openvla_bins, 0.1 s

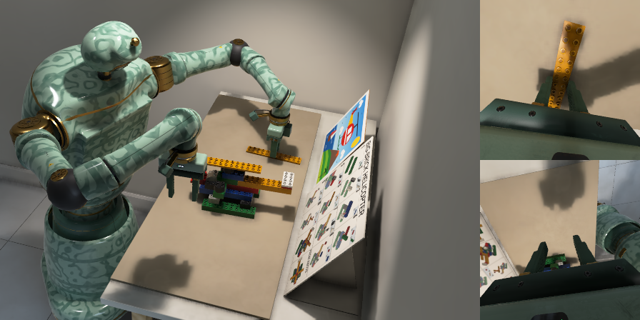R -145 86 1336, -6 80 59, -98 -16 10, 50. L 119 -32 1804, -7 80 60, 29 -56 77, 30. Base. Camera 1084, 7 -80 -60

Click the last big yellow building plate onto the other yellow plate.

128 128 128 128 128 128 117 128 129 129 128 128 128 69 128 128 128
